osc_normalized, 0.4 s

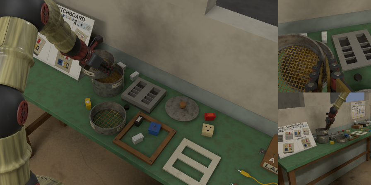R 655 326 161, 63 -4 -78, -3 -100 2, 3. Camera -44 -421 1056, 55 44 -71, 67 -75 5

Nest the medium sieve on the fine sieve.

[0.166, -0.154, -0.065, -0.037, 0.006, 0.002, 0.99]
